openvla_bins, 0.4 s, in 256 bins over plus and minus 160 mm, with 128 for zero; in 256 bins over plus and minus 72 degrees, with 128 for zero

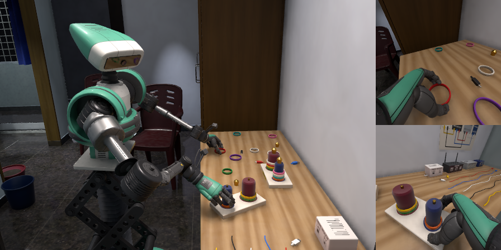R 148 301 1217, 50 69 52, 60 17 -79, 69, tips 13 3 124, 24 86 126, 7 87 125, -10 40 66, -22 40 59. L 189 144 1767, 57 79 23, -18 39 -90, 58, tips 17 -11 125, 23 -79 125, 7 -87 125, -10 -43 56, -22 -42 51. Base. Camera 742, -4 -94 -33

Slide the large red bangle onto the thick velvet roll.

116 107 93 129 130 130 172 129 130 128 128 128 128 128 128 128 128 128 128 129 127 129 128 128 128 128 128 128 117 128 128 128 128 127 128 127 128 128 128 129 130 128 128 130 128 128 128
